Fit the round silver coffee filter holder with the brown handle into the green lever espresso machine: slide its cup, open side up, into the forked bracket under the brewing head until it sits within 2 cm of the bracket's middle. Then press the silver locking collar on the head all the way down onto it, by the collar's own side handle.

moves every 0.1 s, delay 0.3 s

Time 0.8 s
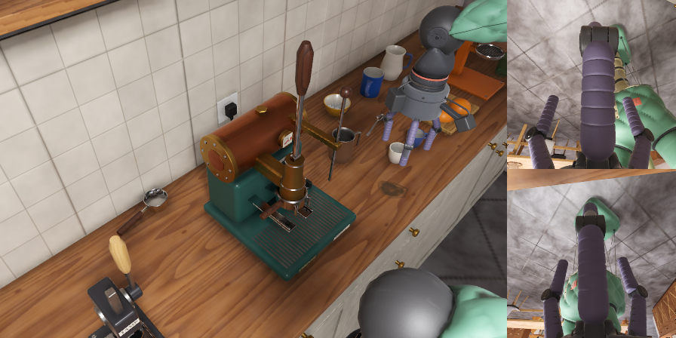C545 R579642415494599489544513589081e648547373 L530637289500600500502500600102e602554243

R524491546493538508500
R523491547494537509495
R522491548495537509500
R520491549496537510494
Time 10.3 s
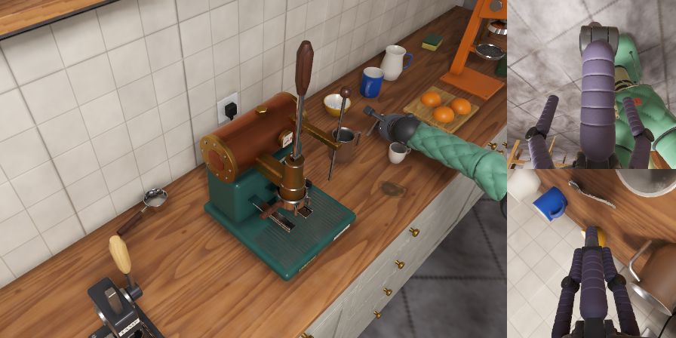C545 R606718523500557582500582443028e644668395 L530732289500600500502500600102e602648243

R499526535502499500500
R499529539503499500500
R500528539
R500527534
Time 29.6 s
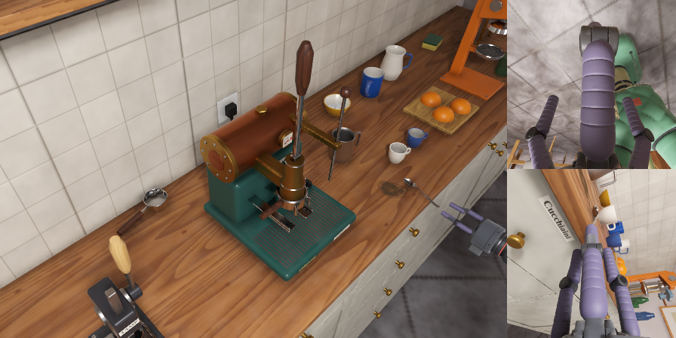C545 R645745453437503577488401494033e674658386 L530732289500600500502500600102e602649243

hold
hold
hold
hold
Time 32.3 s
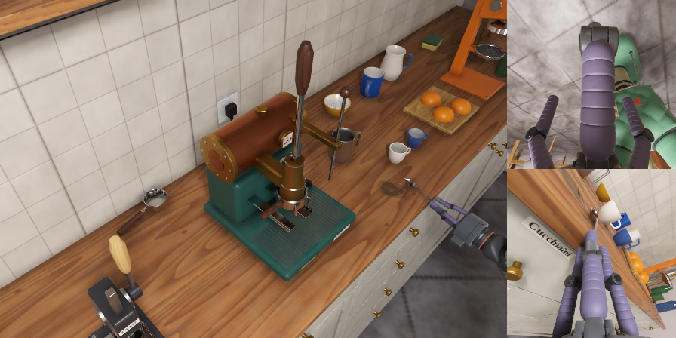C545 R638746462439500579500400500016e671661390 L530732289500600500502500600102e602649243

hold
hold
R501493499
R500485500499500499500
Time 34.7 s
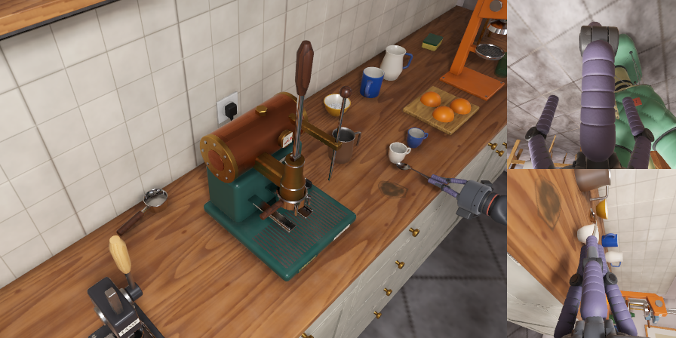C545 R631722464435525571452413487005e667638364 L530732289500600500502500600102e602649243

R488477477516478458500
R487478477516476459500
R485478477516474460500
R483479477515473462500
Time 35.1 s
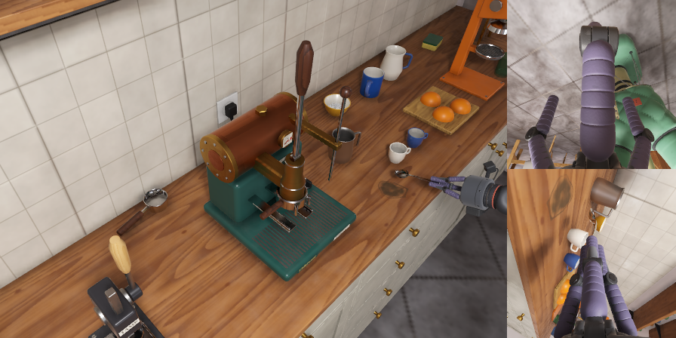C545 R627716456438543565423449461005e667631349 L530732289500600500502500600102e602649244

R482480477514472465500
R482482478513473468500
R480483478513472470500
R478484477513470471500
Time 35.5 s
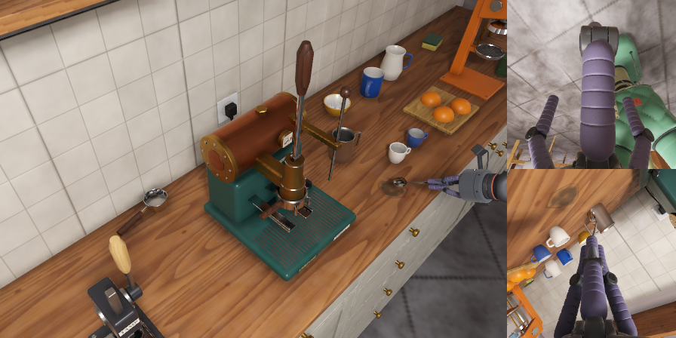C545 R621709449443560557426495432005e670628340 L530732289500600500502500600102e602649244

R475485475512468470500
R472485473513465470500
R468485470513463471500
R464485467514461472500
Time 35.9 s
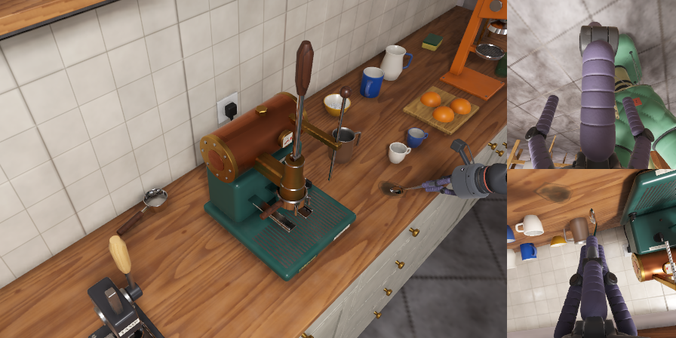C545 R614704442449571549456527414005e676626337 L530732289500600500502500600102e602649244

R460487463514461474500
R454488459515460476500
R450490454515460479500
R447492451515461482500
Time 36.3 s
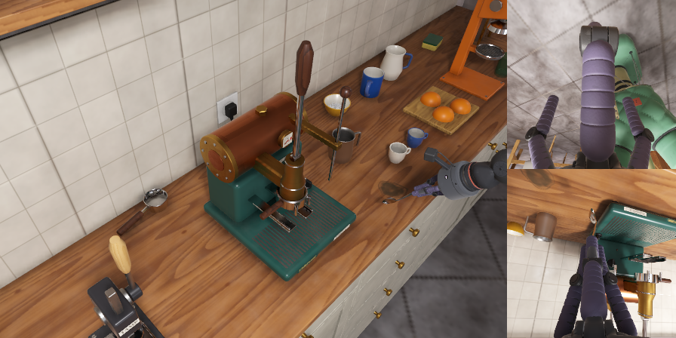C545 R602700432456581540507547412005e682627341 L530732289500600500502500600102e602649244

R445494450515462484500
R444495450515463485500
R442495451515464487500
R441497452514466488500
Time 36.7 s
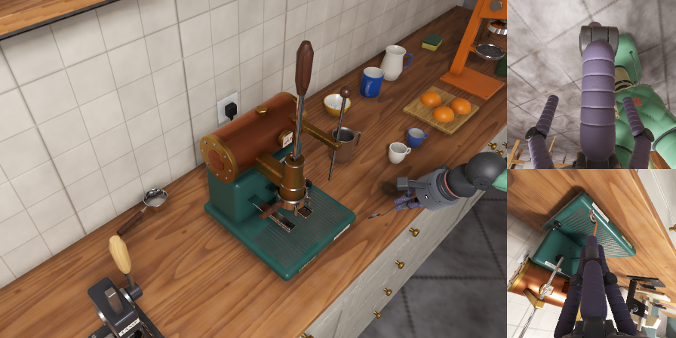C545 R586697417460585536555553435005e682629350 L530732289500600500502500600102e602649244

R439498455514468490500
R437500459515471492500
R436501464515474495500
R435502468515478498500
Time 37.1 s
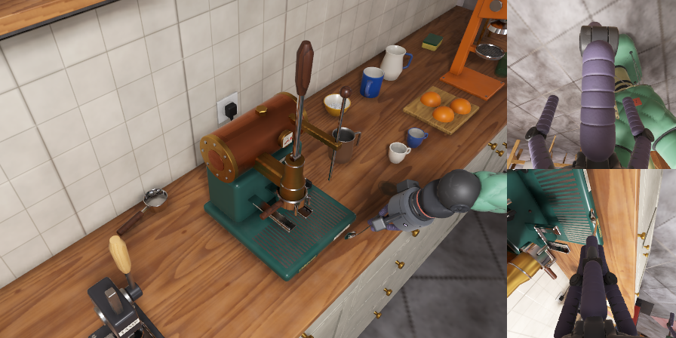C545 R566696401460585534582550472005e672631358 L530732289500600500502500600102e602649244

R435504473514481500500
R434505478513485503500
R434507484513488505500
R434509489513491507500
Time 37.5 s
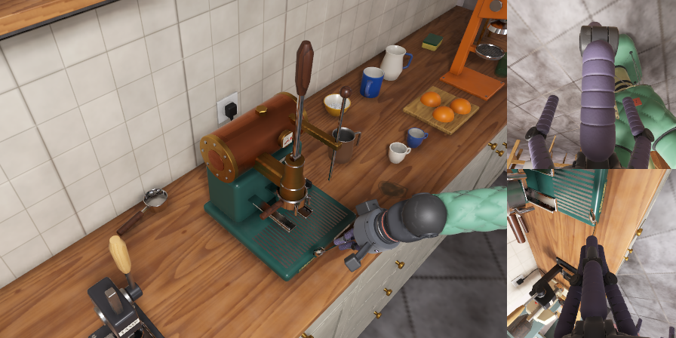C545 R544697390456582536589546506005e656632361 L530732289500600500502500600102e602648244

R434511493512493508500
R435512497511494509500
R437514502511495510500
R439515508511497511500
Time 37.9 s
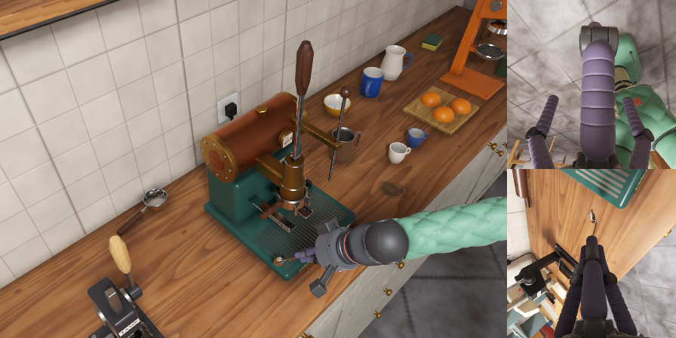C545 R522700384447574541585547525005e638636360 L530732289500600500502500600102e602648243

R443517515511498512500
R446520522510499512500
R451522529509499512500
R455523534508500513500
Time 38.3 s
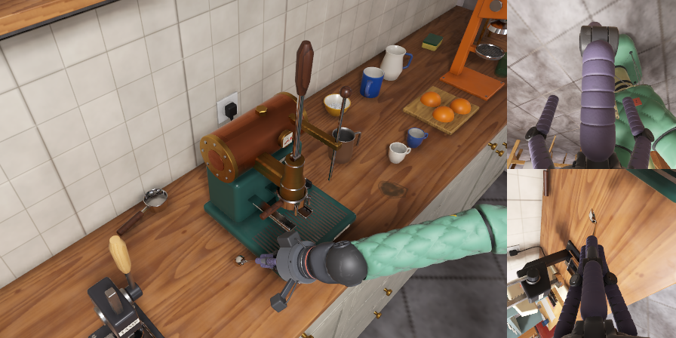C545 R503704385439565546579551534005e625642359 L530732289500600500502500600102e602648243

R460523539507501513500e462538511
R463524541506502513500
R465524543506502512500
R467524544505502512500
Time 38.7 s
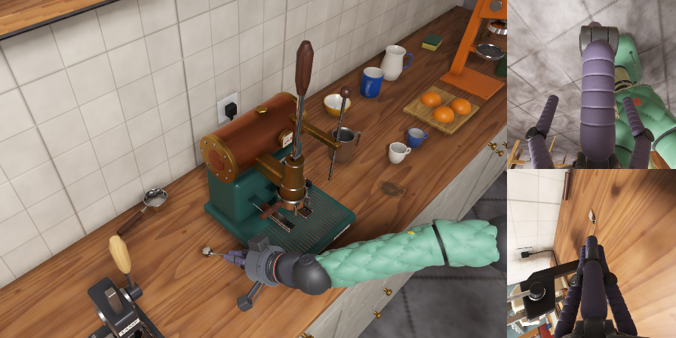C545 R483712394430549552571557541005e608656360 L530732289500600500502500600102e602648243

R470523544505501511500
R473521542504501511500
R477518541503501510500
R481515538502502509500
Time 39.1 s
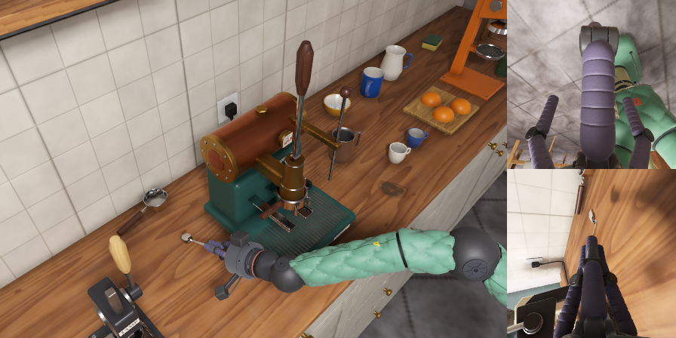C545 R471721408426536556564564544005e597670364 L530732289500600500502500600102e602648243

R484513536501502508500
R485512534500501507500
R487511532500501506500
R490510529500501506500
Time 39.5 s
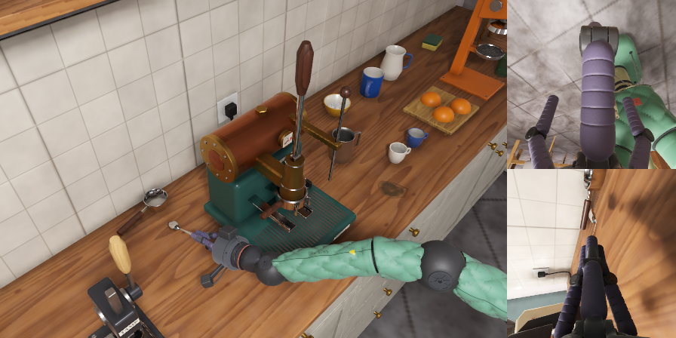C545 R463727419423528558558568545005e592681367 L530732289500600500502500600102e603648243

R493507523
hold
hold
hold
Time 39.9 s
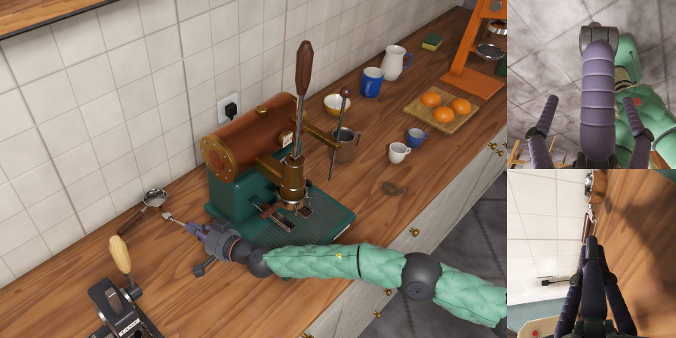C545 R457732430422522559553572545005e586698369 L530732289500600500502500600102e603648243

hold
hold
hold
hold
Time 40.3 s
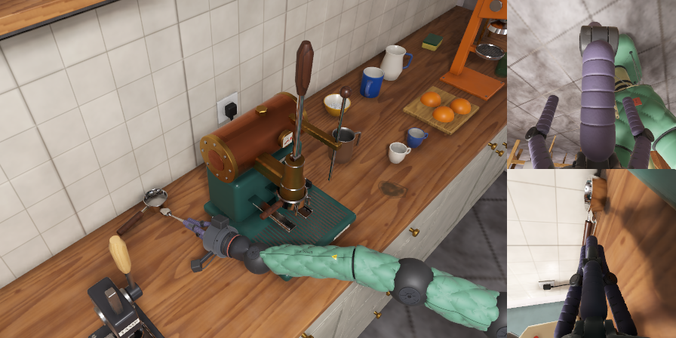C545 R456732433422520559552573544004e585700369 L530732289500600500502500600102e603648243

hold
R503497499
hold
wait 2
R500497500501500501500
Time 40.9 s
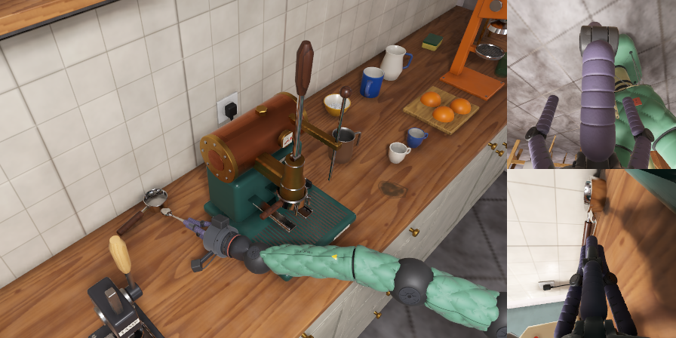C545 R456732433422520559553573544004e585700369 L530732289500600500502500600102e602648243

R497496501
R495496503502500501500
R495496504503500500500
R497496504503500500500
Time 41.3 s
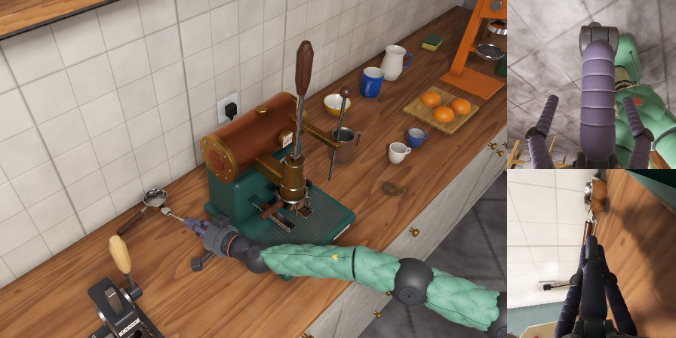C545 R456732433422520559552573545004e585701369 L530732289500600500502500600102e602648243

R500497504503500500500
R503497505503501500500
R504498505503501499500
hold
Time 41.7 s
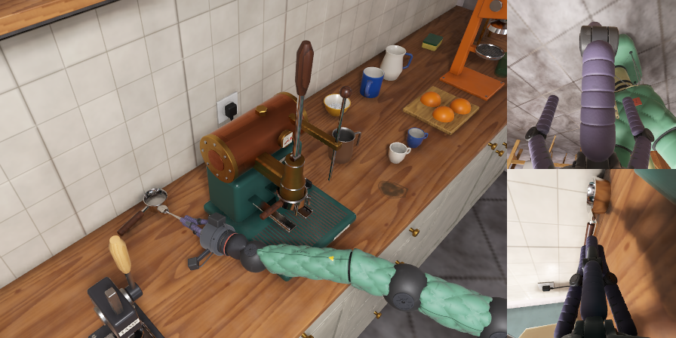C545 R454732435422519559552571547004e583705369 L530732289500600500502500600102e603648243

hold
hold
hold
hold
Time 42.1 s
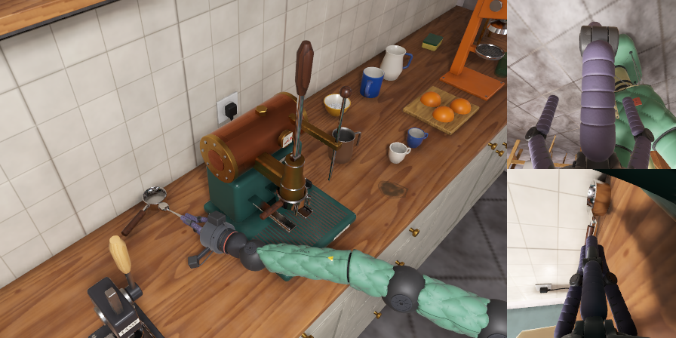C545 R454732436422518560553570548004e583707369 L530732289500600500502500600102e603648243

hold
R503497498
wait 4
R502498499
R501498499
R501498500
hold
R502499500
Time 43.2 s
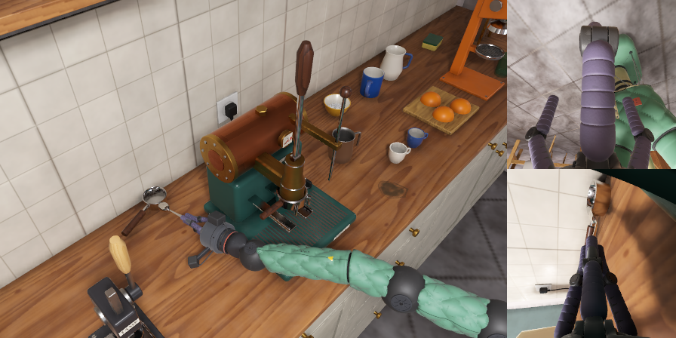C545 R454732436422518561554570548004e582707369 L530732289500600500502500600102e603648243

R502498501501499500500
R502499501
R502499500502499500500
R503499500
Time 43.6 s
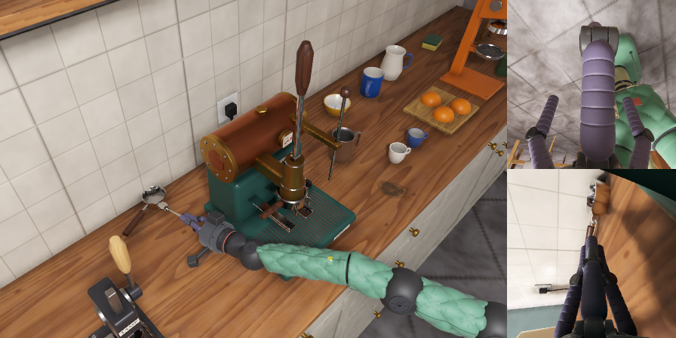C545 R453732437422518560553569548004e582709369 L530732289500600500502500600102e603648243

R504498501502501500500
R505497502
R505497503502502499500
R506497504502503499500
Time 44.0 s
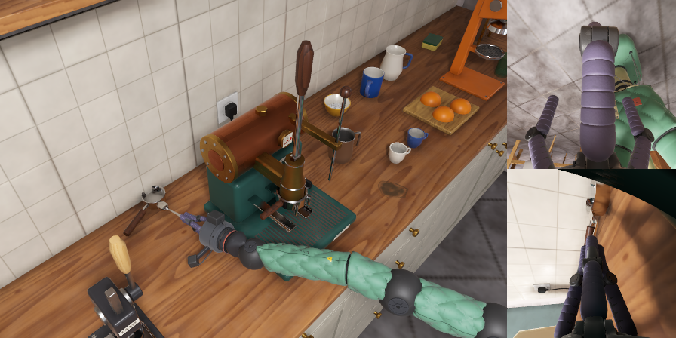C545 R453732438422517560553569550004e582710369 L530732289500600500502500600102e602648243

R506498504502504499500
R507498504
R507498504501505499500
R508498504502505499500
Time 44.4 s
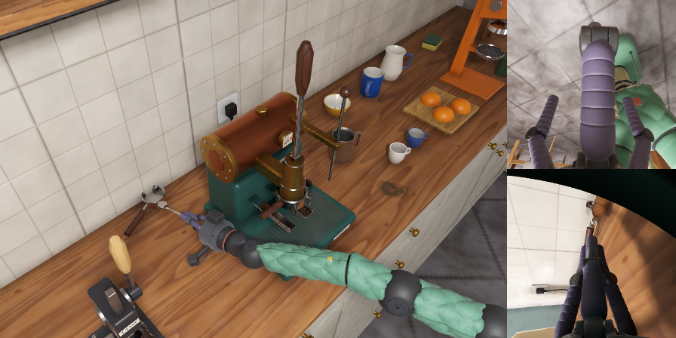C545 R453732438423517561555567550005e581711369 L530732288500600500502500600102e602648243

R508499504502505499500
R509498504502505499500
R508497504502504499500
R508497504502504499500
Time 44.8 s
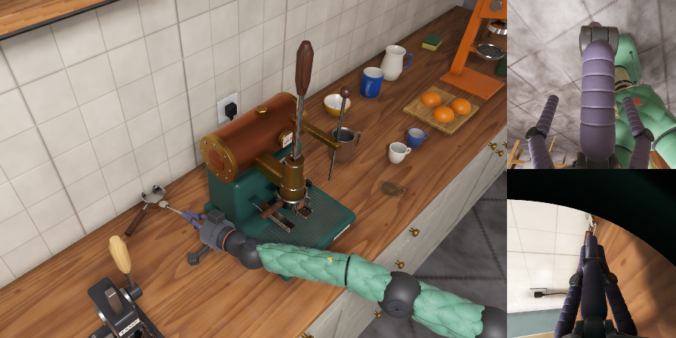C545 R454732440425518564557566549005e581711368 L530732289500600500502500600102e602648244

R507498503501503499500
R507497502501503499500
hold
hold
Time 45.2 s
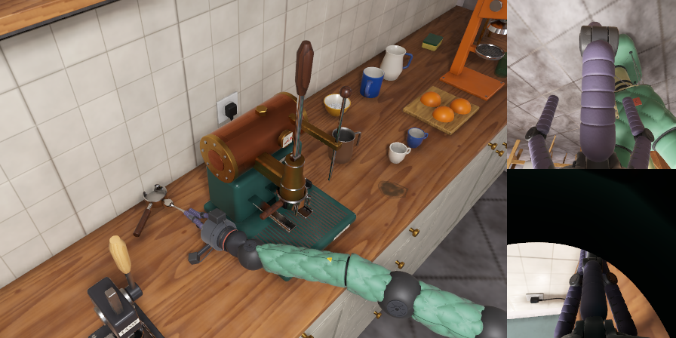C545 R456732441428518567560564548005e581711368 L530732289500600500502500600102e602648243

R503498498
hold
hold
hold
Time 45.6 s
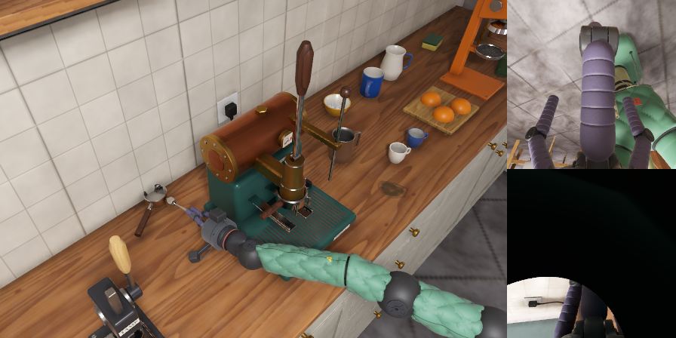C545 R457732442429518569562563547005e581711368 L530732289500600500502500600102e602648243

R505496494499500500500
R507493489498499500500
R510489483496499501500
R511486478495498500500
R508485472495496500500
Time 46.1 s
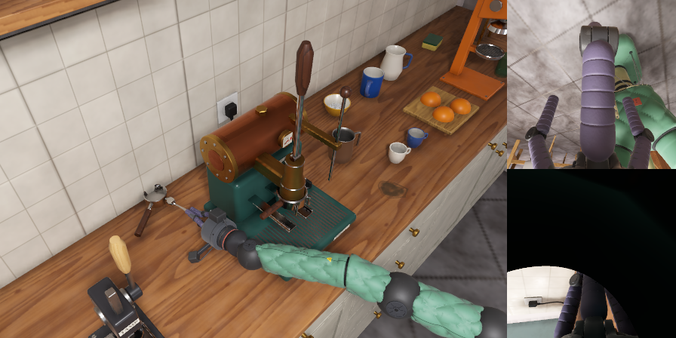C545 R457732441429518568562564546005e582708368 L530732289500600500502500600102e603648243

R501484467496494500500
R494485464497493500500
R489486464497493500500
R485489465497493501500
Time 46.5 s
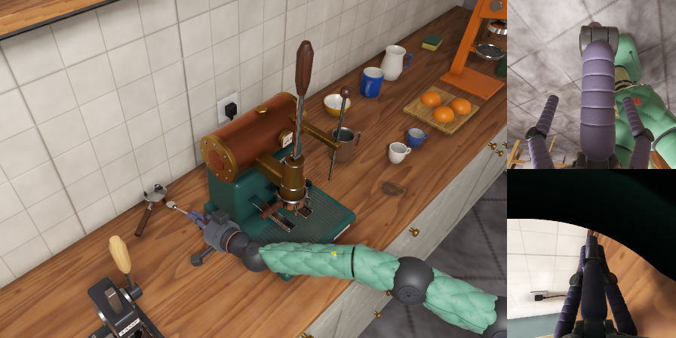C545 R459728434427521565560566545005e585694369 L530732289500600500502500600102e602648243

R482492466497493502500
R479497468497493504500
R476500469496493505500
R475504473496494506500
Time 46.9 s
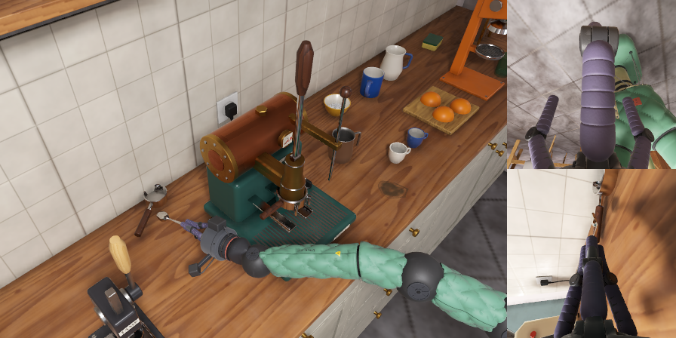C545 R455724423422523558556568547005e585691365 L530732289500600500502500600102e602648243

R477509478496494506500
R483514487496495506500
R490517496497496506500
R497517504498498505500
